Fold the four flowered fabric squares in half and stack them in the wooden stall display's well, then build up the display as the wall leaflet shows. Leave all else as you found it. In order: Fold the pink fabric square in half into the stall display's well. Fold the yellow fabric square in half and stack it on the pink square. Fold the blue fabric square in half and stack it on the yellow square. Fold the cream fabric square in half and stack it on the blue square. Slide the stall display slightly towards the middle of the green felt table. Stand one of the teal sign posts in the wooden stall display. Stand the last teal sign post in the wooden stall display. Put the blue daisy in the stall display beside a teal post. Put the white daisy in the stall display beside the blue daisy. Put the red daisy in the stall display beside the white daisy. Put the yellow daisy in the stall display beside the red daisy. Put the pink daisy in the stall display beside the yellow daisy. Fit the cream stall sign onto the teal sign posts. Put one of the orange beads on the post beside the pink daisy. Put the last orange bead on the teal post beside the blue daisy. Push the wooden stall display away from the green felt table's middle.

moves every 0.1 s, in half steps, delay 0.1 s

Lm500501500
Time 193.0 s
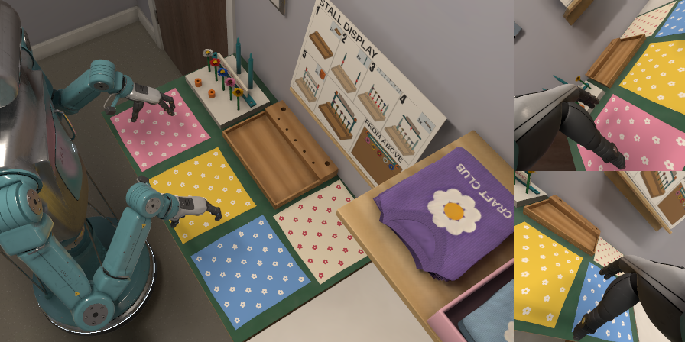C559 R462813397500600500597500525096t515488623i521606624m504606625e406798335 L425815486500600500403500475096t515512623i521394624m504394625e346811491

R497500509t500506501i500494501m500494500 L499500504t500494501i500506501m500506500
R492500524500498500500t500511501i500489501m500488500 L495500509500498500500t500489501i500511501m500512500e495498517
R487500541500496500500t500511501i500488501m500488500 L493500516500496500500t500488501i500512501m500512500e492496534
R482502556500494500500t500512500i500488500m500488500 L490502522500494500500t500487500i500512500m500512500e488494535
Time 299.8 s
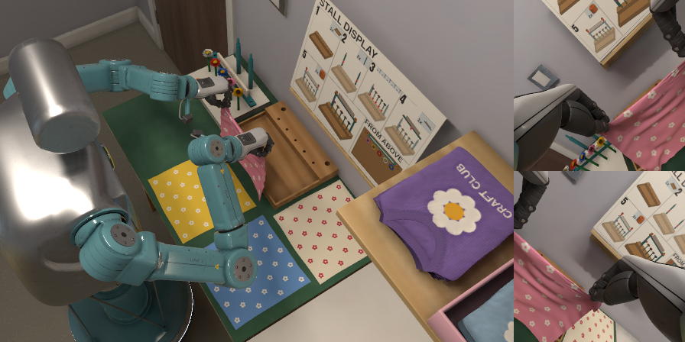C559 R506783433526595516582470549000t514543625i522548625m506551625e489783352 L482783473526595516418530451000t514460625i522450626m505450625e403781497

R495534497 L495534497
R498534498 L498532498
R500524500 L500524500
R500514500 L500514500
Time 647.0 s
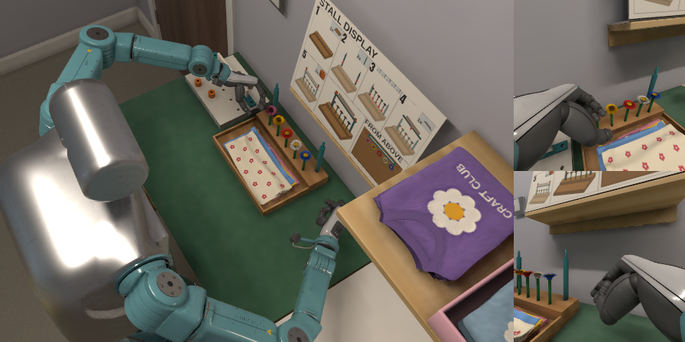C559 R555821413487556582576453544000t521544580i518547624m506544575e518775305 L503807487530582451415500448026t515474624i521432626m504433625e397752496

R511500482 B500511500
R513500481 B500511500
R513500479 B500512500
R514500477 B500512500
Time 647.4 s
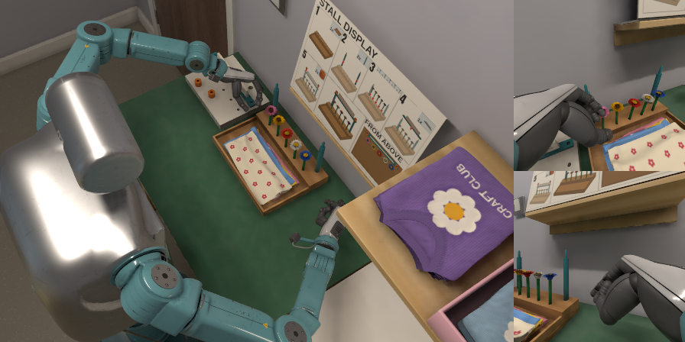C559 R555821413487556582576452544000t521544580i518547624m506544575e516773307 L501807491530582451415500448026t515474624i521432626m504433625e394752500

R514502475 B500513500
R516500475 B500514500
R516500475 B500514500
R514500475 B500515501
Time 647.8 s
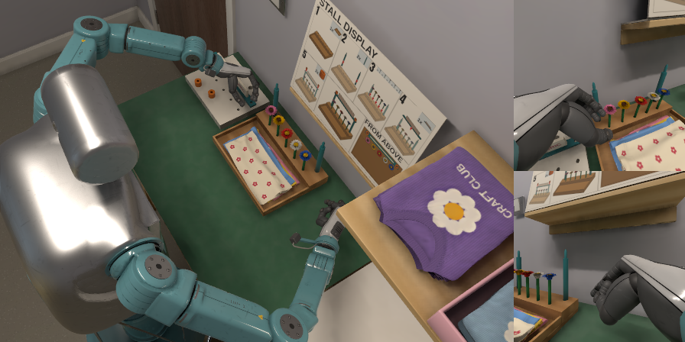C559 R555821413487555582576452544000t521544580i518547624m506544575e514770310 L498807496530582451415500448026t515474624i521432626m504433625e391752505

R515500473 B500515501
R517500473 B500515500
R519500472 B500516500
R517500471 B500517500
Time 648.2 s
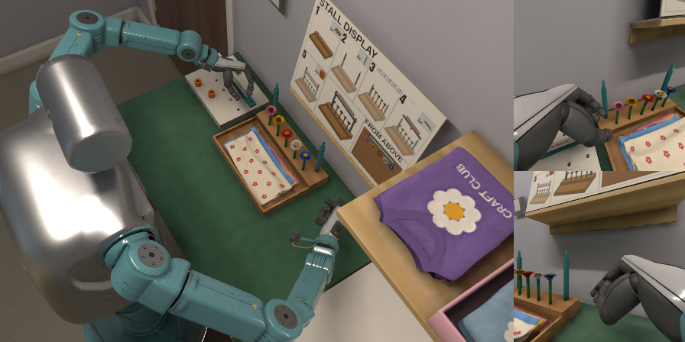C559 R555821414487555582576452544000t521544580i518547624m506544575e511768314 L494807501530582451415500448026t515474624i521432626m504433625e388752511

R517498471 B500517500
R519500470 B500516500
R519502470 B500516500
R519500470 B500517500
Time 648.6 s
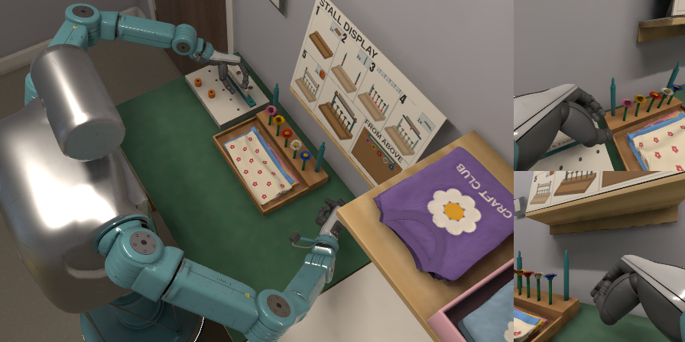C559 R555821414487556582576452544000t521544580i518547624m506544575e508765319 L490807508530582451415500448026t515474624i521432626m504433625e384752517

R517500471 B500517500
R519500470 B500517500
R519502468 B500517500
R519500470 B500517500
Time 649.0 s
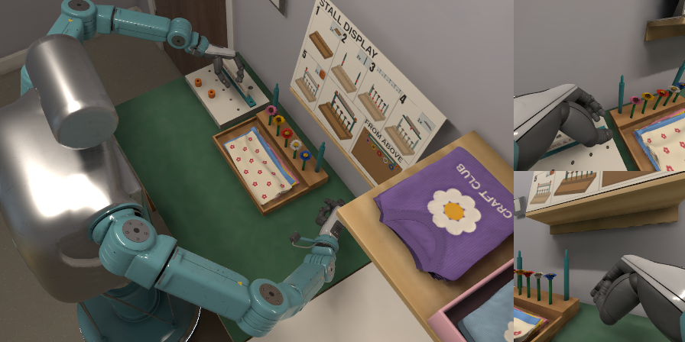C559 R555821414487556582576452544000t521544580i518547624m506544575e504764324 L486807515530582451415500448026t515474624i521432626m504433625e380752524

R517498471 B500517500
R517500471 B500517500
R519500470 B500516500
R517500473 B500515500
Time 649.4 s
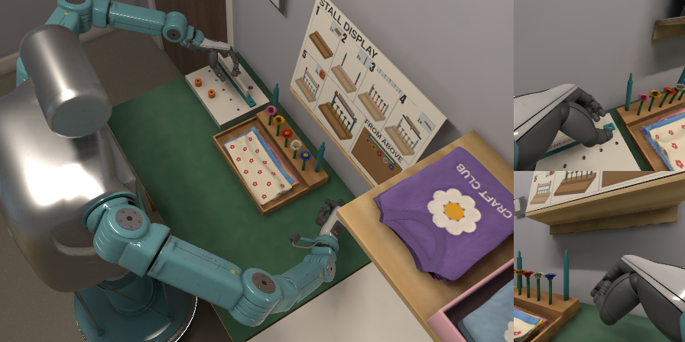C559 R554821414487555582576452544000t521544580i518547624m506544575e501763329 L482807521530582451415500448026t515474624i521432626m504433625e376752530

R517500473 B500515500
R515500473 B500515500
R516500475 B500515501
R516500477 B500514501
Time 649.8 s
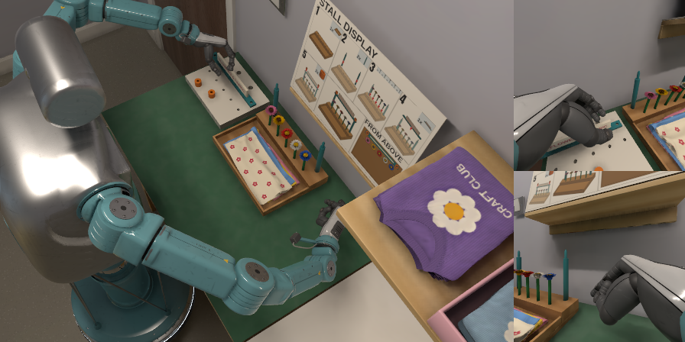C559 R555821413487555582576452544000t521544580i518547624m506544575e497763335 L479806526530582451415500448026t515474624i521432626m504433625e372752536

R514502477 B500514500
R514502477 B500513500
R512500478 B500512500
R513500479 B500511500
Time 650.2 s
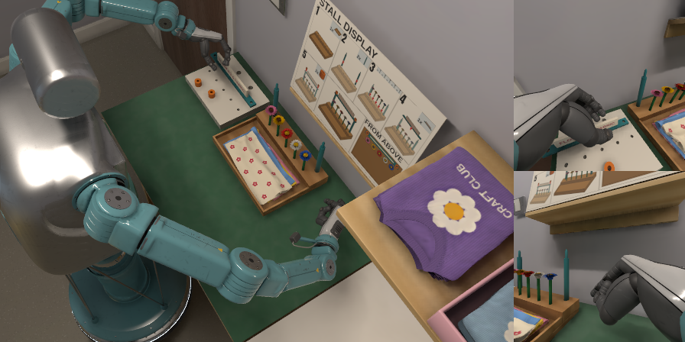C559 R555821414487555582576452544000t521544580i518547624m506544575e494763341 L475807532530582451415500448026t515474624i521432626m504433625e369752541

R513500479 B500511500
R511500482 B500510500
R509500484 B500510500
R509502484 B500509500
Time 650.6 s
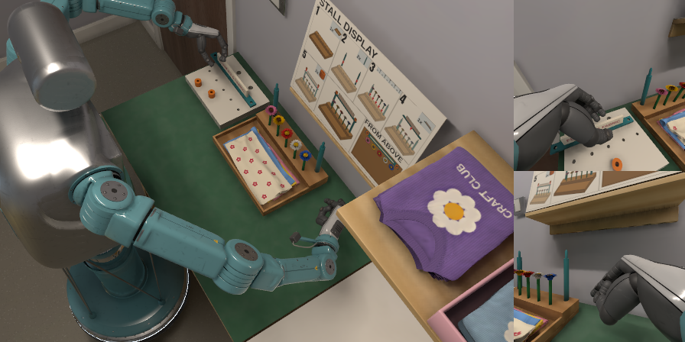C559 R555821414487556582576452544000t521544580i518547624m506544575e492764346 L473807536530582451415500448026t515474624i521432626m504433625e367752545

R510502486 B500508500
R508500488 B500506500
R506500491 B500506500
R505500491 B500505500
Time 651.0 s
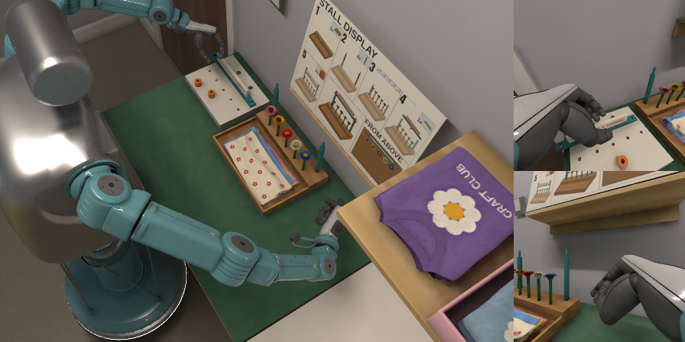C559 R555821414487556582576452544000t521544580i518547624m506544575e490765351 L471807539530582451415500448026t515474624i521432626m504433625e365752548

R505500493 B500504500
R505500493 B500503500
B500502500
hold
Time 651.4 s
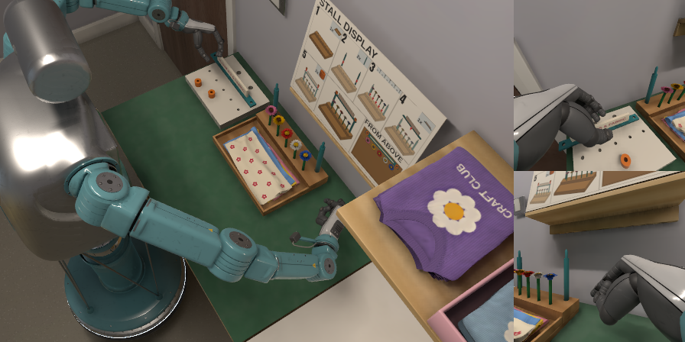C559 R555821414487556582576452544000t521544580i518547624m506544575e489766354 L470807541530582451415500448026t515474624i521432626m504433625e364752550

R500500500
hold
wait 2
L505504503
L509508506
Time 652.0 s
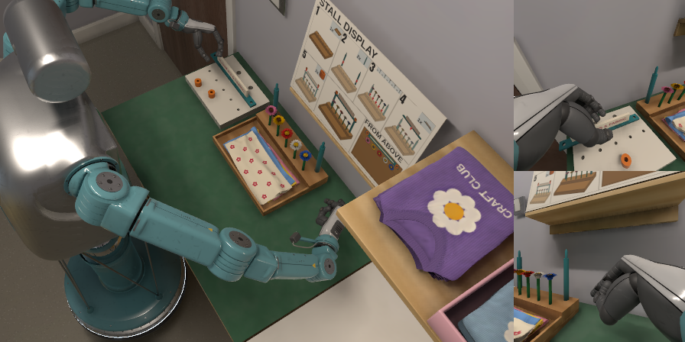C559 R555821414487556582576452544000t521544580i518547624m506544575e489766354 L470807541530582451415500448026t515474624i521432626m504433625e364752550

L514514510
L519518513
L523524516
L527528517
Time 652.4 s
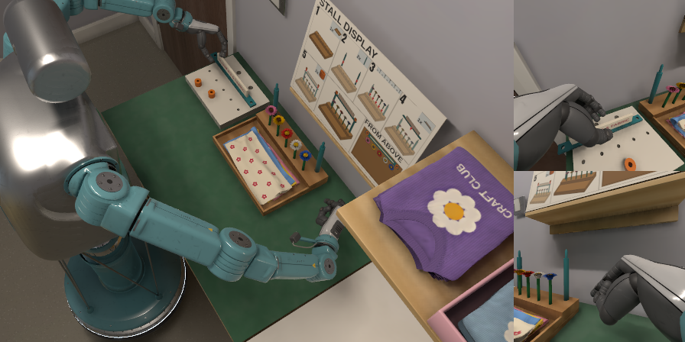C559 R555821414487556582576452544000t521544580i518547624m506544575e489766354 L472809543530582451415500448026t515474624i521432626m504433625e367754549

L530536521
L532542523
L528544519502500500500
L523544514
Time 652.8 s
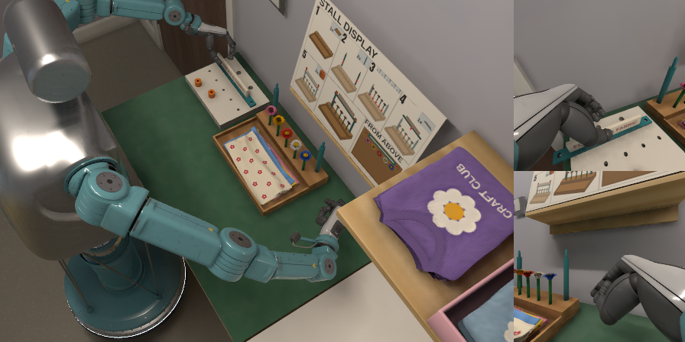C559 R555821414487556582576452544000t521544580i518547624m506544575e489766354 L480817548530582451415500448026t515474624i521432626m504433625e375759546

L516544507
L509544503
L504540501
L502534500
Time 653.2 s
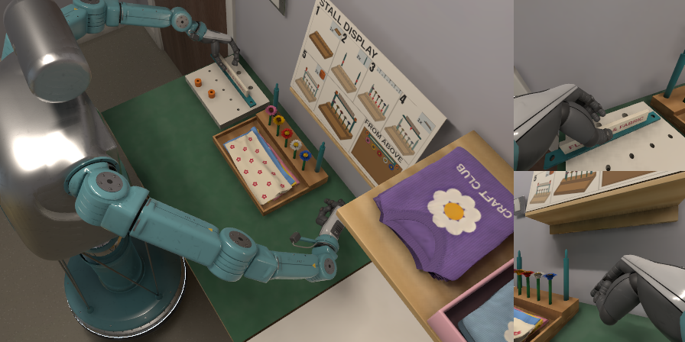C559 R555821414487556582576452544000t521544580i518547624m506544575e489766354 L482827549530582451415500448026t515474624i521432626m504433625e381765542

L502528498
L500522500
L500518500
L500512500
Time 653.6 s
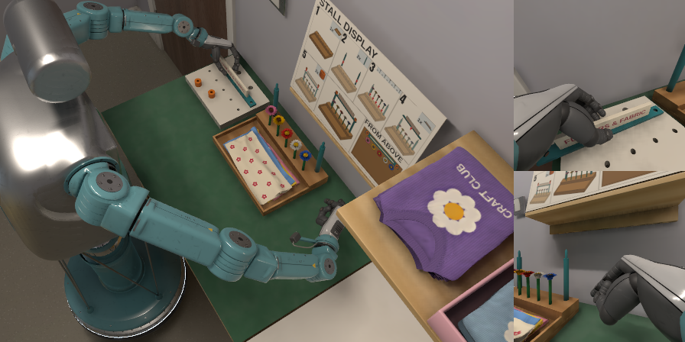C559 R555821414487556582576452544000t521544580i518547624m506544575e489766354 L483832549530582451415500448026t515474624i521432626m504433625e383769540

L500506500
hold
hold
L502500502t500496500i500505500m500503500
L504500501t500494500i500507500m500505500
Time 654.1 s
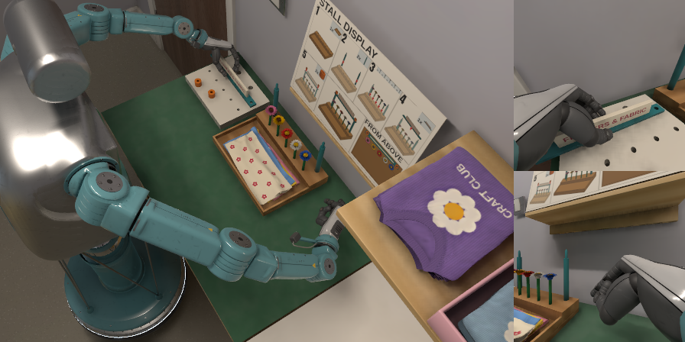C559 R555821414487555582576452544000t521544580i518547624m506544575e489766354 L483834549530582451415500448026t515474624i521432626m504433625e383770539

Li500507500m500505500
Lt500495500i500507499m500505500
Lt500496500i500507499m500505500
Lt500496500i500506500m500505500
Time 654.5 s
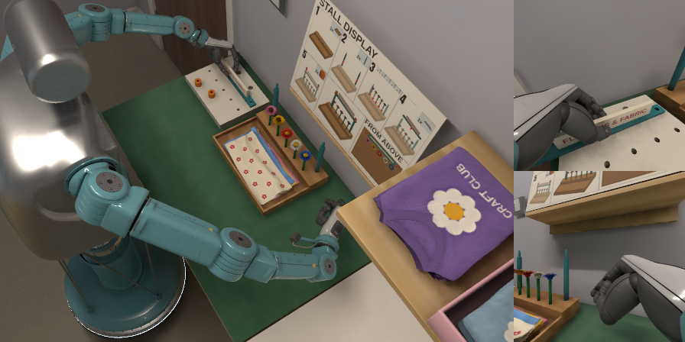C559 R555821414487555582576452544000t521544580i518547624m506544575e489766354 L483834549530582451415500448015t515469624i521439626m504438625e384770539

Lt500495500i500505500m500505500
Lt500495500i500501500m500505500
Lt500500499m500505500
Lt500496499i500504499m500501499
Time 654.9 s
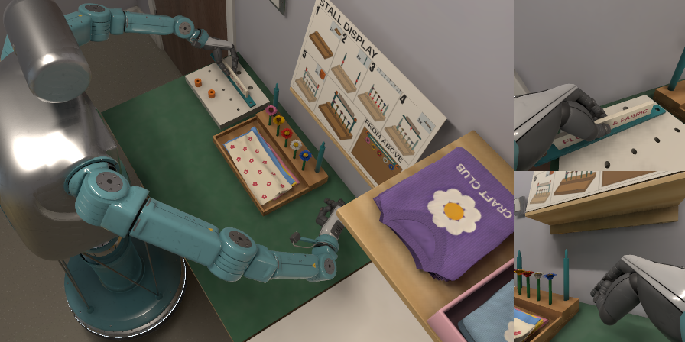C559 R555821414487555582576452544000t521544580i518547624m506544575e489766354 L483833549530582451415500448006t515465625i521445626m504444626e384770539

Lt501490497i499508497m500502498
Lt502483495i499511496m500503498
Lt502482494i499512496m500505498
hold
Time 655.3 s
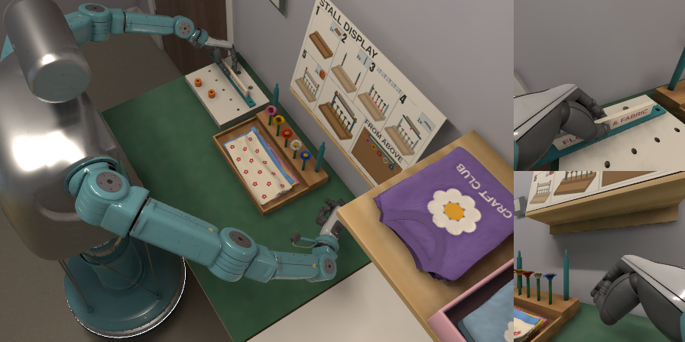C559 R555821414487555582576452544000t521544580i518547624m506544575e489766354 L483834549530582451415500448004t515464625i521446626m504445625e384770539

Li499512495
hold
hold
L500494500
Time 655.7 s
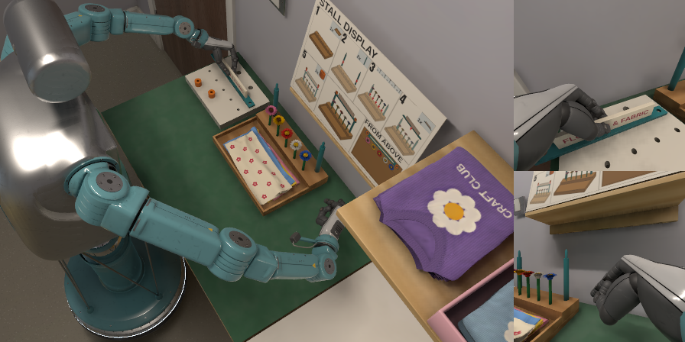C559 R555821414487555582576452544000t521544580i518547624m506544575e489766354 L483834549530582451415500448003t515464625i522446626m504445625e384770539

L500486500
L500476502
L500470500e495476515
L500462500
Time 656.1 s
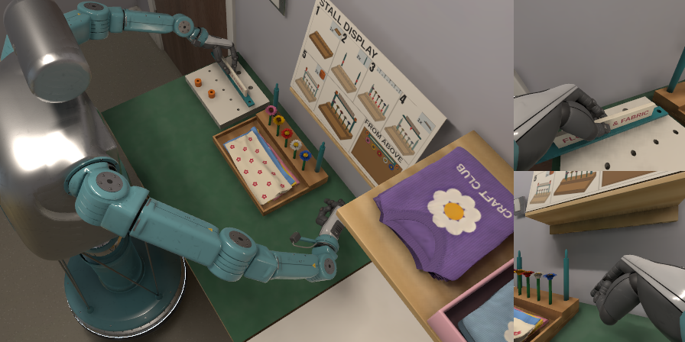C559 R555821414487555582576452544000t521544580i518547624m506544575e489766354 L483831549530582451415500448003t515464625i522446626m504445625e383769540

L502452498
L503444495
L506436489
L509432484
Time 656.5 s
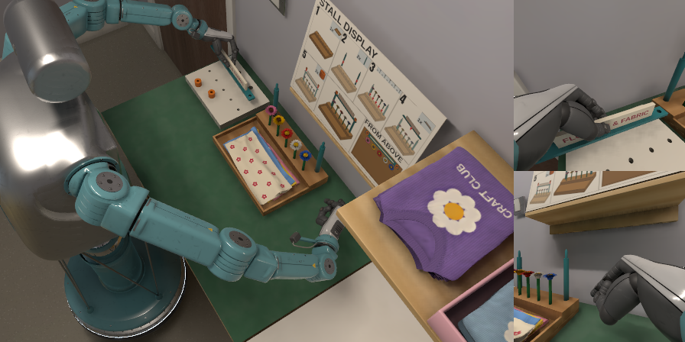C559 R555821414487555582576452544000t521544580i518547624m506544575e489766354 L483821548530582451415500448003t515464625i522446626m504445625e381762544

L512430478
L517434471
L522440464e511464506
L528446452
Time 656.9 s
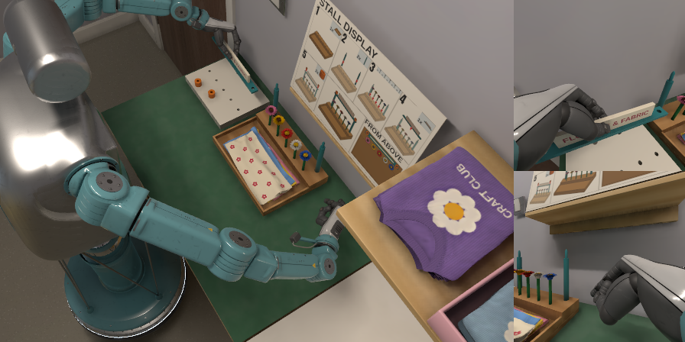C559 R555821414487555582576452544000t521544580i518547624m506544575e489766354 L486807544530582452415500448003t515464625i522446626m504445625e380755546

L535450443
L537456434
L539462432
L541470432
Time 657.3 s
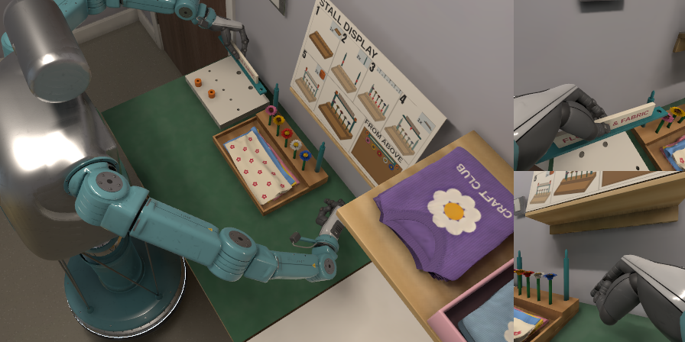C559 R555821414487555582576452544000t521544580i518547624m506544575e489766354 L493797533530582451415500448003t515464625i522446626m504445625e385749546

L541476434e544486482
L541478434
L541480434
L541482434
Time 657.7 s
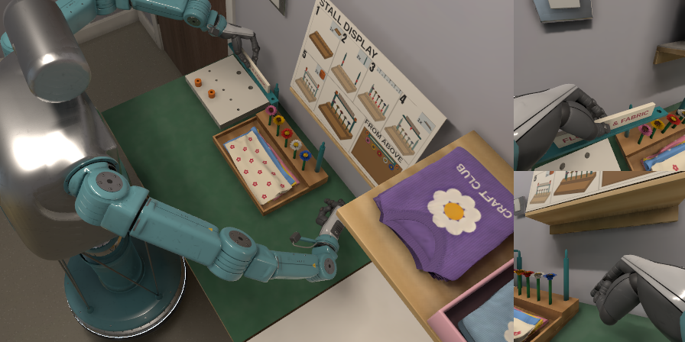C559 R555821414487556582576452544000t521544580i518547624m506544575e489766354 L500792520530582451415500448003t515464625i522446626m504445625e394747542

L543484433
L543488433
L543492435e550494463
L540494438e546494463
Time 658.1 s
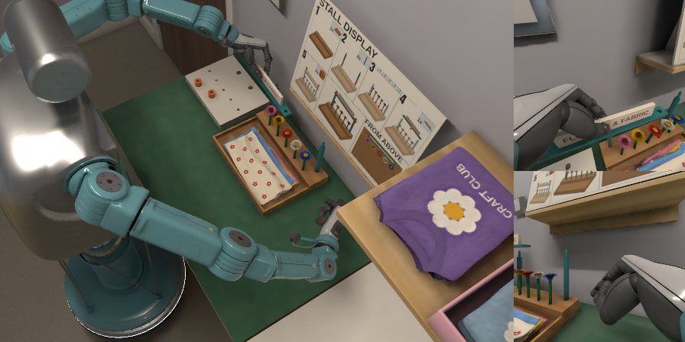C559 R555821414487556582576452544000t521544580i518547624m506544575e489766354 L510788504530582451415500448003t515464625i522446626m504445625e405746536

L537496443e542496462
L534498449
L533500456
L529502460
